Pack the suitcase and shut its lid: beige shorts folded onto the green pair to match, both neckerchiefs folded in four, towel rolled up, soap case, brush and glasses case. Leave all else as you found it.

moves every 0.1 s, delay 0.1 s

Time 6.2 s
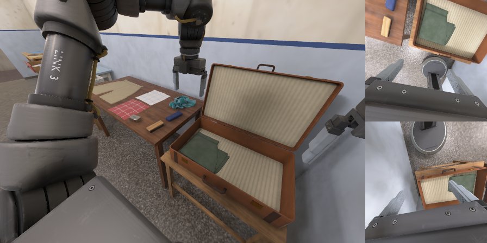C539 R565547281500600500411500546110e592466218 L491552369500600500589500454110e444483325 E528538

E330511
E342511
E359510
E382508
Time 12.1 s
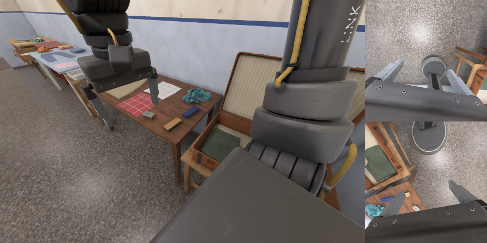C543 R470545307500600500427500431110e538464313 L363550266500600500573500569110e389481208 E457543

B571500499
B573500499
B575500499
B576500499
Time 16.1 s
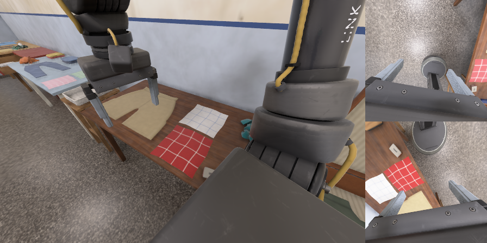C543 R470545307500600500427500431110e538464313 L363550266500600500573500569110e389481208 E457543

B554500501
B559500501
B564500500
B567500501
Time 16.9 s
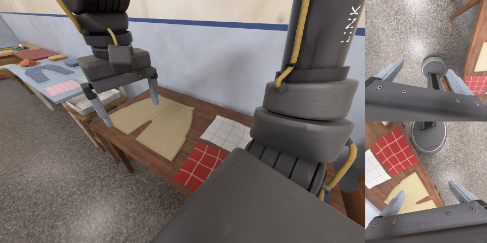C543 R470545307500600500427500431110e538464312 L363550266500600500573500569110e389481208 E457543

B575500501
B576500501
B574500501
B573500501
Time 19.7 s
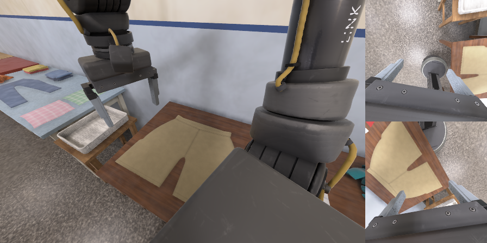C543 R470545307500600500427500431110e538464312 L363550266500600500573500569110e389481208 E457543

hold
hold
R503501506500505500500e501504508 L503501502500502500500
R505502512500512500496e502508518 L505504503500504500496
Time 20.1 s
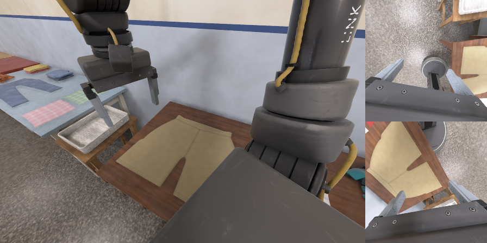C543 R470545307500600500427500431110e538464312 L363550266500600500573500569110e389481207 E457543

R508505520500520500500e504513527 L508507506500506500500
R511507527500525500497e505516532 L512508510500507500493
R513508530500527500500e505519534 L514509511500508500500
R512508531500528500500e506517529 L514509511500509500497
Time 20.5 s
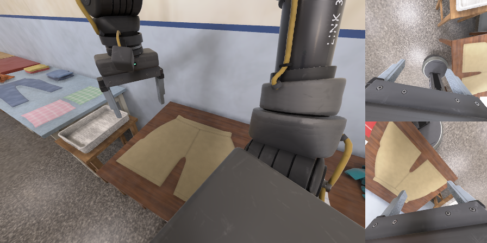C543 R473546315500600500413500451103e540468322 L366552269500600500577500563103e389481209 E457543

R512509529500528500500 L513510511500509500500
R511510528500528500495 L513511511500509500500
R512510528500528500500 L513512511500509500500
R512511529500528500497 L513512512500508500495
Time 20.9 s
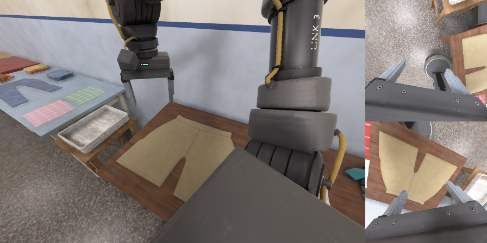C543 R478550327500600499401500489098e543475332 L372557273500600500585500553100e388483211 E457543

R512511529500528499500 L514513514500508500500
R511512528500527499497 L514513514500509500497
R511512528501528500500e508509510 L513513514500509500500
R511513528501528500500 L512513514501509500497
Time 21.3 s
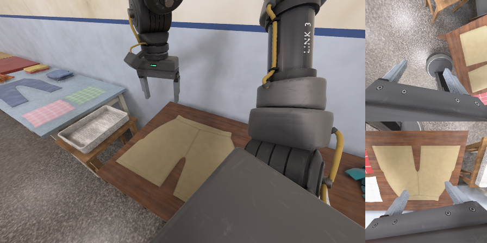C543 R482555338500600499404501528092e546479338 L377562278500600499591501542092e388485216 E457543

R511513528501528500500 L513514514500509500500
R511514528500528500495 L513515515500509500500
R510514529500528500500 L513515517500509499500
R510515530500527500497 L513516518500508499495e504506516
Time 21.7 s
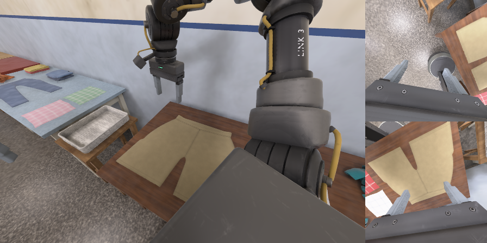C543 R487560350500600500422500563087e550484343 L382568284499600500595501530089e388487222 E457543

R508516531501528500500 L514517518500509500500
R508517531501528500497 L514518519500509500497
R507518532500528500500 L514519520501509500500
R506519532500527500500e498513511 L514520521501509500500
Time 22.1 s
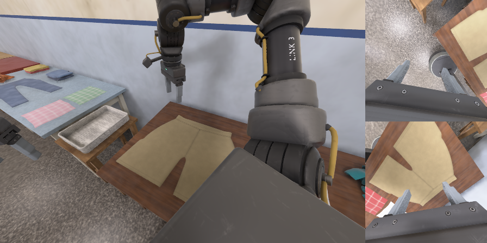C543 R490567362500600500453500588081e551490348 L388574292500600499598500518081e390490230 E457543

R504520532500527500500e496513510 L514520522500509500500
R504521532501528500495 L514521521500509500495
R504521531501528500500 L514521521500509500500
R503521530500528500497 L514521521501509500497
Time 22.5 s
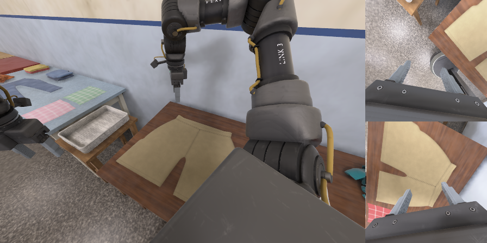C543 R492575376500600499490501600076e550496353 L393583301500600499600500506076e393495239 E457543

R502522528500527500500 L513522520500509500500
R501523526500528500497 L513522520500509500497
R501523524501528500500 L513522519500509500500
R501523522501528500500 L513522518501509500500e511513519
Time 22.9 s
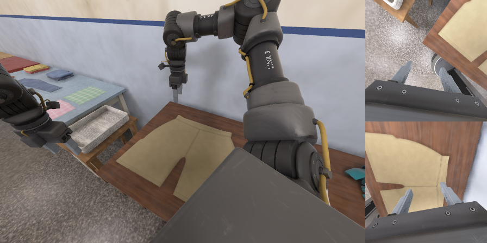C543 R493584387500600499529501596070e547503358 L399592309500600499600500493070e397501248 E457543

R501523520501527500500 L513522516501508500500
R501523518500527500495 L512521515501506500495
R501524517500528500500 L512521515500506500500
R501525516500528500497 L511522515500506500497
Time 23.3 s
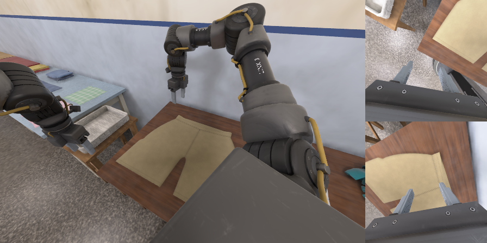C543 R493594396500600499564500577065e544511362 L404601316500600500598500482065e401507256 E457543

R501526516501527500500 L511522515500506500500e506523516
R500526516501527500500 L511522514501505500497e504525515
R500526515500528500500 L512523513500506500500e507525515
R500527515500528500495 L511523513500506500500e509524515
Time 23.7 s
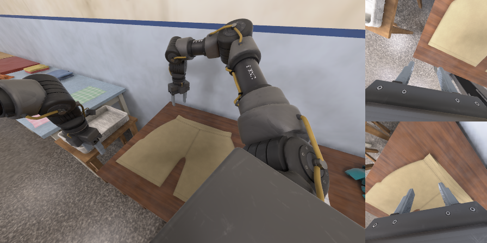C543 R494604402500600500588500547062e541519365 L408610322500600500597500474059e404516262 E457543

R500528514500528500500 L511523513500506500500e509525514
R499529513500528500497 L511523513501505500495e508526513
R499530511501528500500 L510524512501506500500e509528513
R498529510501527500500 L509523511500506500497e511526512
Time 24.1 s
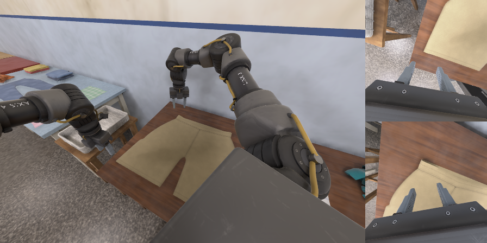C543 R494616408500600499600500508054e537529368 L413619328500600500594500466054e408527268 E457543

R499530509501528500500 L510524511500506500500e514525512
R498529508500527501496 L510523511500505501500e515524511
R499525506500522500500 L508520509500504501500
R498518504500516500500 L506514506500503500500
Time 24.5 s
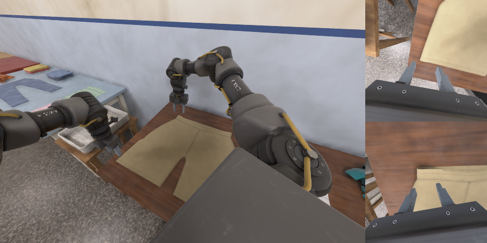C543 R493628412500600500595500470050e533538370 L417629332500600500591500458051e413537273 E457543

R499510502501509500500 L503507502501502500500
hold
hold
hold
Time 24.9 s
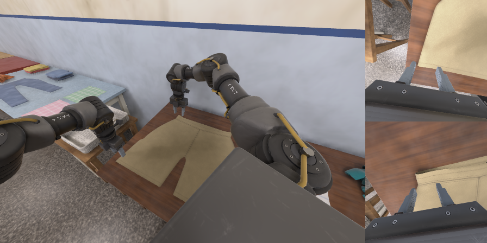C543 R493633413500600500590500456050e532543370 L418633334500600500590500456051e415540275 E457543

hold
R500503501 L499504501
R500507502 L499508501
R500513503 L500513500e501515502
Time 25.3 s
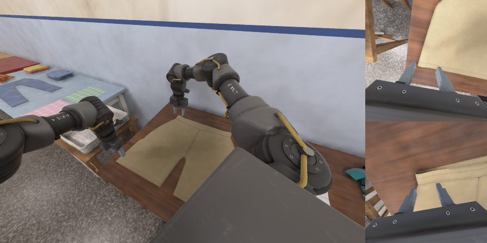C543 R493633413500600500590500456050e532543370 L418633334500600500590500456051e415541275 E457543

R500516504 L500516501e502517502
R500518504 L499518501e503517502
R501519503 L500519501
R501517502 L500518500
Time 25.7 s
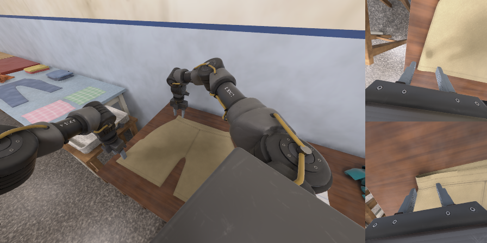C543 R493640415500600500590500456050e529547370 L418639334500600500590500456051e416547276 E457543

R501517500 L500517499
R500514500500500500500 L500515499
R499511500 L500511500e503514501
R499506500
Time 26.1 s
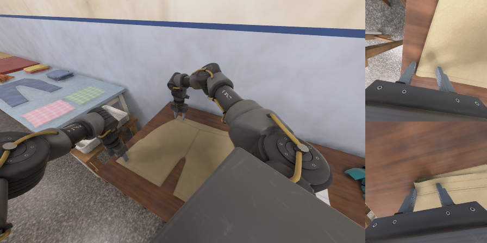C543 R493646415500600500590500456050e528552370 L418646334500600500590500456051e417552276 E457543

hold
hold
R500504500 L500503501
R500505500 L500504500
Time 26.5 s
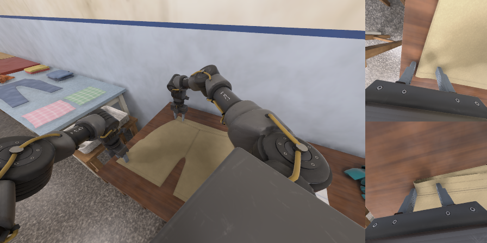C543 R493648415500600500590500456050e526553370 L418648335500600500590500456051e417555277 E457543

hold
hold
R500504500500500501497 L500503500500500500496
R500503500500500501490 L501502500500500500491
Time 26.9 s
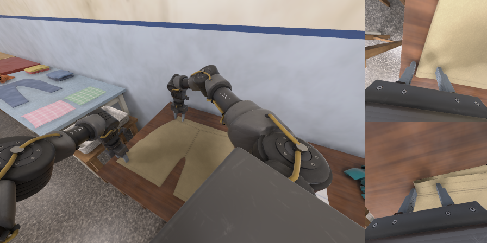C543 R493648416501600500590500456050e526553370 L418648335500600500590500456051e417555277 E457543

R501503500
R501503500500500501493 L501502500499500501486
L500502500
R501503500500500500493 L500502500500500501492
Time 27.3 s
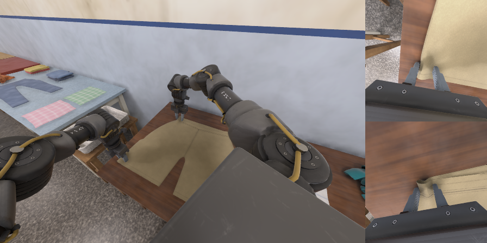C543 R493647415500600500590500456034e527553370 L419648334500600500590500456035e418555277 E457543

L501502500
R501503500500500500493 L500502500500500500493
R502503500 L501502499
R503503500500500500492 L501502499500500500493
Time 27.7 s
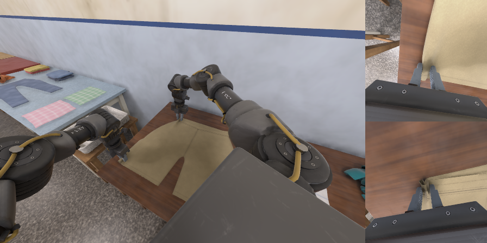C543 R494647415500600500590500456020e528553370 L419647334500600500590500456020e418555277 E457543

R503503499 L501502499
R502503499500500500495 L501502499500500500494
R503503499 L502502498
R504503499500500500495 L502502498500500500494
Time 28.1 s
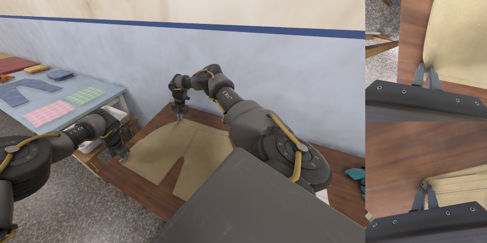C543 R494647415500600500590500456009e529552370 L420647334500600500590500456012e417555276 E457543

R505503499500500500495 L503503498500500500494
R505504499 L503503498499500500495
L502503499499500500495
L501504500499500500495
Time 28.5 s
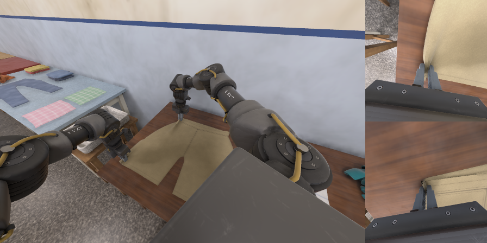C543 R495647414499600500590501456006e531552371 L421647333500600500590500456010e416554276 E457543

hold
hold
hold
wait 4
R503500500 L502496499501500499500
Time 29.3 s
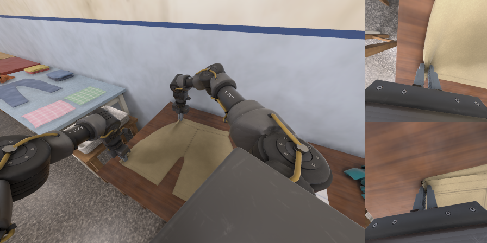C543 R495647414499600500590501456006e532552371 L421647333500600500590500456010e417554276 E457543

R504495500501500498500 L503488499502500499500
R504489499502500498500 L504477498504500498500
R503482498504500498500 L507468497504500498500
R504479497504500498500 L508463495505500497500
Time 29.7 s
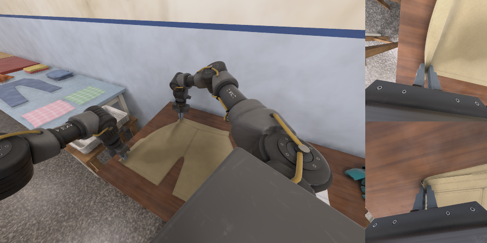C544 R496644413501600502590500456006e533550370 L422641332501600504590501456009e412550273 E457543

R505479497504500498500 L509464495505500497500
R506481498504500498500 L510466495506500497500e478475485
R506482497504500498500 L512466494506500496500
R507483496505500498500 L514466492506500496500
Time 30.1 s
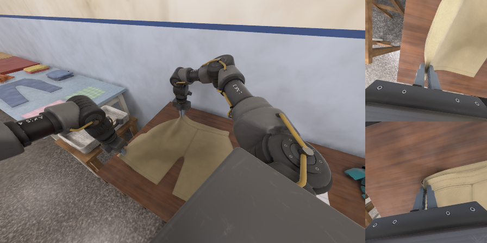C543 R498636412504600508590500456006e538544370 L426626331505599512590501456009e403540269 E457543

R509482495505501497500 L515466492506500496500
R509483495505500497500 L517468491506500497500
R510484495505500497500 L518470490506500497500
R511485495505500498500 L519471490506500496500
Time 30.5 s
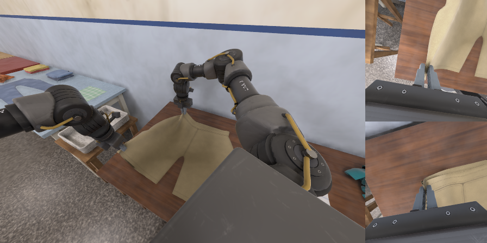C543 R502629411507599515590500456006e544539370 L433613328509597521590501456009e396532263 E457543

R511485495506500499500 L521472489506501496500e491486489
R512486494506499500500 L523473488506501496500e493485490
R513487493506499499500 L525474487506500496500e494485490
R514487493505499499500 L526476487507500496500e496488492
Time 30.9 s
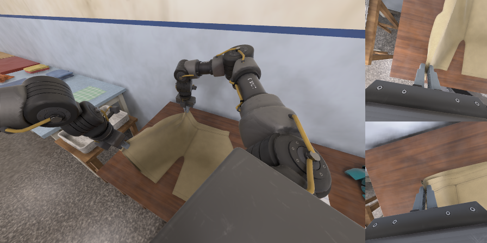C543 R506623408508597523590502457006e551535369 L442602323514595529590500456009e392526258 E457543

R514489493505500499500 L526478486507500497500e497491494
R515490493506500500500 L526480486506500497500e499492496
R515491493506499501500 L527483486505500497500e502491498
R517491492506499501500 L530485485505500496500
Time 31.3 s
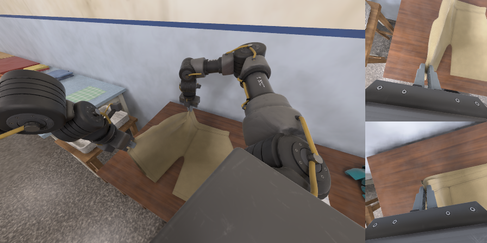C543 R512618406508595530590506457006e559533368 L452593318518591538590500456009e391522256 E457543

R518492492506499501500 L530485484506500497500
R518493491506499501500 L530486484506500497500
R518494491506498501500 L530488484506501497500
R516495492505499500500 L526492486504501497500
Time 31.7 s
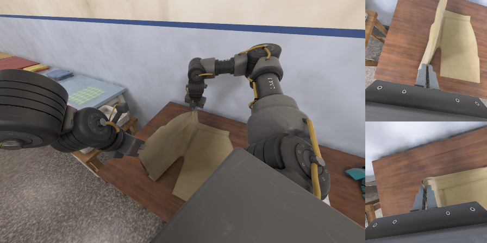C543 R519615402506592538591511460006e569533366 L465587312522586546590500456003e394518256 E457543

R511497495504499500500 L519495490503500498500
R506499498 L510497495
R502500499
hold
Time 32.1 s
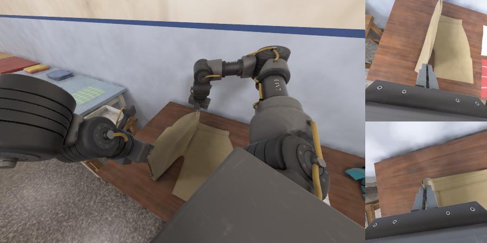C543 R523614400505591542591513462006e576534364 L471585309524584549590500456003e397516258 E457543

hold
hold
hold
hold
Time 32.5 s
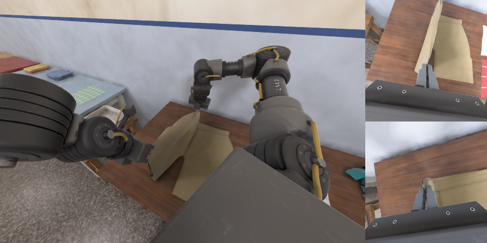C543 R523614400505591542591513461006e576534364 L471585309524584549590500456003e397516258 E457543

R500500501
hold
R499500502 L498499501 B498500500
R498500503 L497499502 B496500500
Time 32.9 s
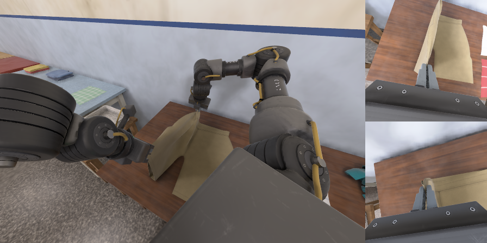C543 R523614400505591542591513462006e576534364 L471585309524584549590500456003e397516258 E457543

R497499503 L497499502 B495500500
R496499503 L497500503 B495500500
R495499505 L495500505 B493500500
R494500507 L494500506 B492500500
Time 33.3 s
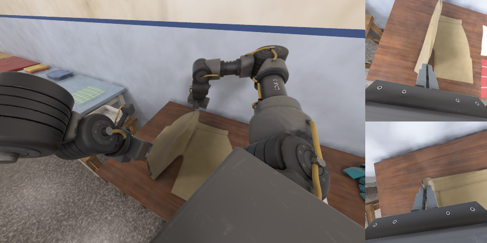C543 R522614402505591542591513461006e574534365 L470585310524584549590500456003e396517258 E457543

R494499507 L493499506 B491500500
R493499507 L493499506 B490500500
R492500509 L492500507 B488500500
R491500510 L491500509 B487500500
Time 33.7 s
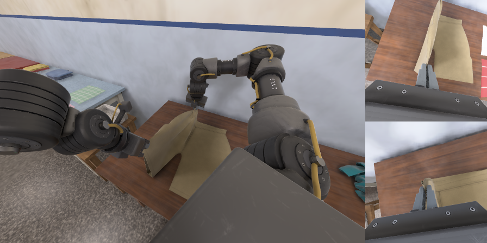C543 R519614405505591542591512461006e571534365 L467585313524584549590500456003e394518258 E457543

R491500510 L491499510 B487500500
R491499510 L490499510 B486500500
R490499511 L489499510e496500497 B485500500
R489499512 L489499510e496500497 B485500500
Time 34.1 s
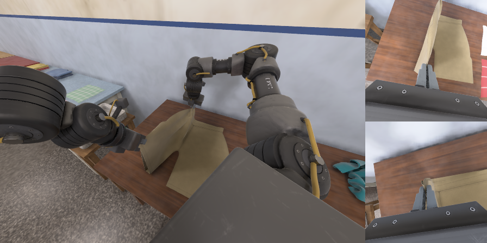C543 R515614409505591542591512461006e567533367 L463585317524584549590500456003e392520257 E457543

R489499512 L489499511e496501497 B484500500
R488500512 L488500512 B484500500
R488500513 L487500513 B483500500
R488499513 L488499512 B483500501
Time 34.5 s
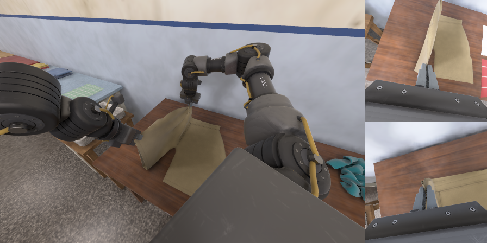C543 R510614414505591542591512461006e561533368 L458585322524584549590500456003e391520256 E457543

R488500513 L488499512 B482500501
R488499513 L488499512 B482500500
R488499514 L487500513 B482500500
R488499514 L487500513 B482500500
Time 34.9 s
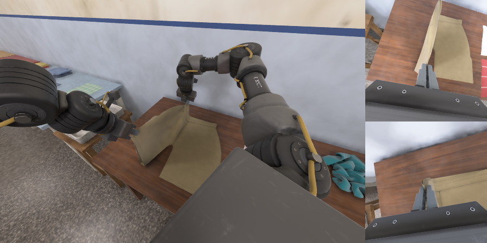C543 R505614419505591542591512461006e555533369 L453585328524584549590500456003e389522256 E457543

R488500513 L487499513 B483500500
R488500513e482498501 L487499513 B483500500
R488499513 L488499512 B483500500
R488499513 L488500512 B483500500
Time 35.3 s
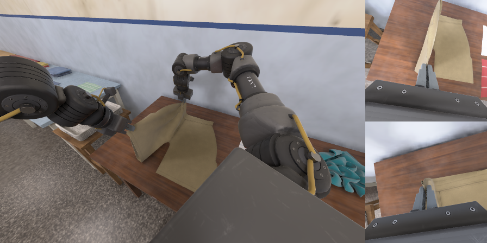C543 R500614424505591542591512461006e548533370 L448585333524584548590500456003e389523256 E457543

R489499512 L489499511 B483500500
R489500512 L489499512 B484500500
R490500512 L489499511 B485500500
R490500511 L489500511 B486500500
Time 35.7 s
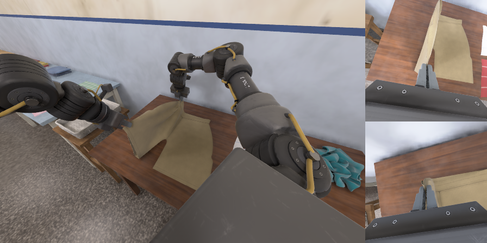C543 R495614429505591542591512461006e541533370 L444585338524584549590500456003e389524256 E457543

R490500511 L490500510 B486500500
R491500510 L491499509 B487500500
R492499509 L492499508 B488500500
R492499508 L492500507e502497501 B489500500
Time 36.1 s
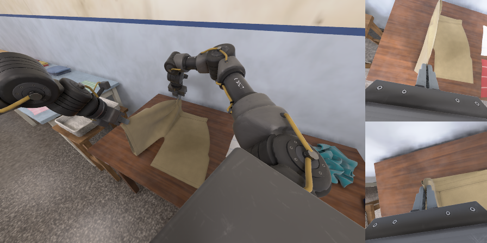C543 R492614434505591542591512461006e534535370 L440585342524584549590500456003e390525257 E457543

R493500508 L493500507 B490500500
R494500507 L493499506 B491500500
R495500506 L494499505 B492500500
R496499505 L495499504 B493500501
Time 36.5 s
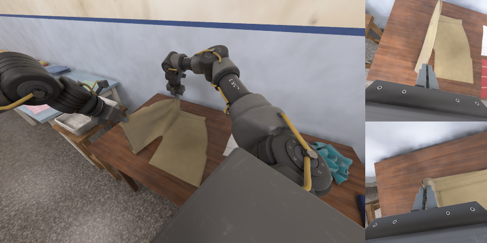C543 R489614437505591542591513461006e529536369 L437585345524584549590500456003e391525257 E457543

R496499504 L496500504 B495500501
R497500503 L496500503 B496500500
R498500503 B497500500
L499500501
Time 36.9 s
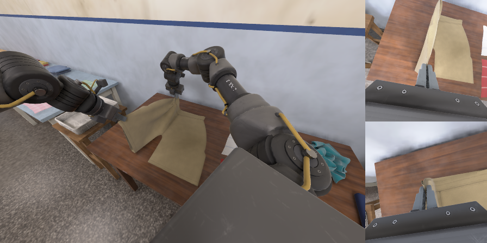C543 R487614438505591542591513461006e526537368 L435585347524584549590500456003e391525258 E457543

L500499500
hold
hold
L500500500
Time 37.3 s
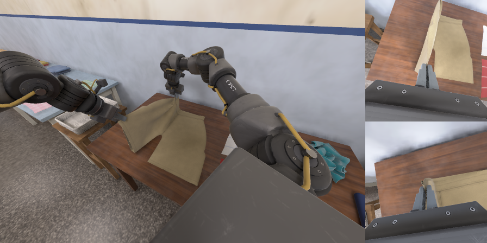C543 R487614438505591542591513461006e526537368 L435585347524584549590500456003e392525257 E457543

hold
R501499499 L501500499
R504500498501500501500 L506499496
R507500496502499502500 L512498492501500499500
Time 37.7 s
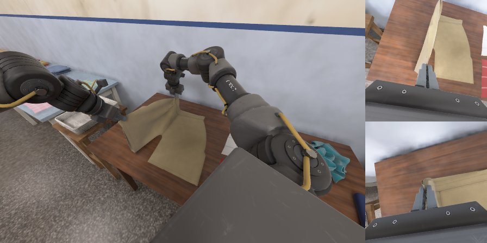C543 R487614438505591542591513461006e526537368 L436585347524584549590500456003e392525258 E457543

R512499494503498503500 L521496488502500499500
R516498492505497504500 L527496485502500499500
R518499491505497504500 L530497484502500499500
R518500491505497504500 L530498484502501499500
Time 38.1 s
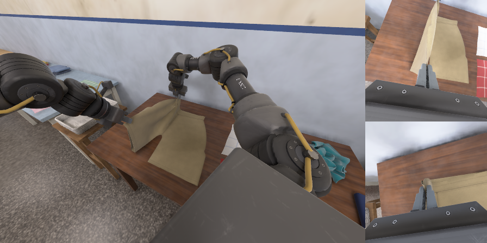C543 R493614436500589547592518465006e538535370 L444585342525583551590500456003e391525257 E457543

R517500491505498504500 L529499484502501499500
R517500491505498504500 L528500484502500499500e505497503
R517502491505497504500 L529502484502500499500e506498504
R517504491505497505500 L529505484502500499500e508499506
